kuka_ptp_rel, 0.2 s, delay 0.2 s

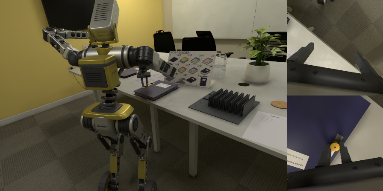R joints 56 19 -66 91 56 -100 49, 446 -61 49, 1 -1 -100, -20 98 -1, 24. L joints -22 124 29 116 119 -79 38, 364 301 274, 0 0 -100, 0 100 0, 110. Torso joints 368. Base. Camera -817 -524 548, 85 33 -40, 31 -94 -10

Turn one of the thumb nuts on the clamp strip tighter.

R: PTP_REL {A1 -2.11, A2 -1.20, A3 2.94, A4 -0.37, A5 -2.53, A6 -1.67, A7 21.93}
R: GRIP(14.0)
L: PTP_REL {A1 -0.18, A2 -0.02, A3 -0.07, A4 0.01, A5 -0.13, A6 0.18, A7 -0.01}
SET_torso({t1 1.1})
